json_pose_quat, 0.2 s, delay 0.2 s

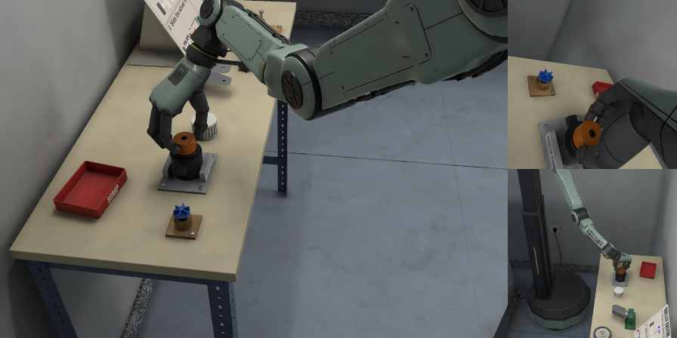R 523 -432 934, 0 0 -100, 76 65 0, 40, tips 20 26 149, 31 84 150, 8 85 150, -13 52 67. Camera 253 468 1657, 10 -74 -66, -99 -11 -3
{"arm": {"position": [0.523, -0.432, 0.934], "rotation": [0.000, -0.417, -0.909, 0.001], "gripper": 0.040, "thumb": [0.020, 0.026, 0.149], "index": [0.031, 0.084, 0.150], "middle": [0.008, 0.085, 0.150], "ring": [-0.013, 0.052, 0.067]}}

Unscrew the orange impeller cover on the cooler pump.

{"arm": {"position": [0.523, -0.433, 0.933], "rotation": [0.000, -0.477, -0.879, 0.001], "gripper": 0.044, "thumb": [0.020, 0.023, 0.149], "index": [0.031, 0.087, 0.150], "middle": [0.008, 0.088, 0.150], "ring": [-0.013, 0.051, 0.067]}}
